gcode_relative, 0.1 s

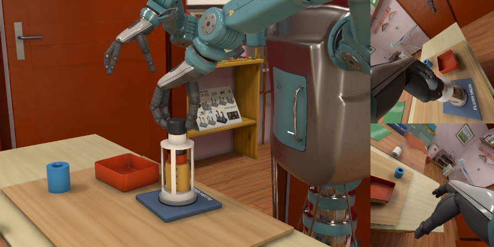R 527 -182 260, 0 0 -100, 100 0 0, 96, tips 15 -12 123, 21 106 124, 4 106 125. L 472 174 196, 0 0 -100, -77 64 0, 34, tips 15 -22 124, 21 -70 125, 4 -71 125. Base. Camera 670 1128 447, -21 -94 -25, -98 22 -1

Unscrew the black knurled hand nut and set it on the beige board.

T2 G91 G1 X0.3 Y-0.1 Z0.1 A0.1 B0.0 C7.6 S18.8
T2 M100 (thumb) 0.0 -1.1 -0.5
T2 M100 (index) 0.0 1.2 -0.4
